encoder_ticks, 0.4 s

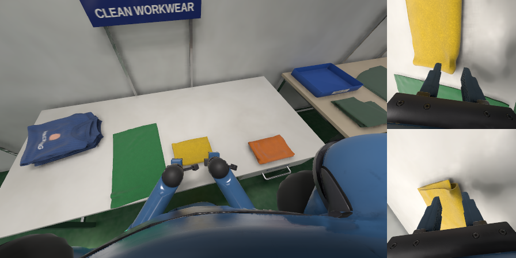R joints -22 -26 137 -17 -83 -58, 367 -171 890, 52 -11 -85, -83 18 -53, 40. L joints -46 -13 128 -16 -89 121, 368 6 890, 49 -11 -87, -85 18 -50, 40. Torso joints 681. Base. Head -12 55. Camera 101 -15 1596, 56 -12 -82, -21 -98 0
1800,1751,3602,1853,1100,1384,40,1523,1898,3505,1863,1033,3420,40,681,0,0,2048,1911,2674

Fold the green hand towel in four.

1791,1757,3600,1848,1092,1391,40,1529,1893,3508,1867,1038,3417,40,681,1,9,2051,1910,2674
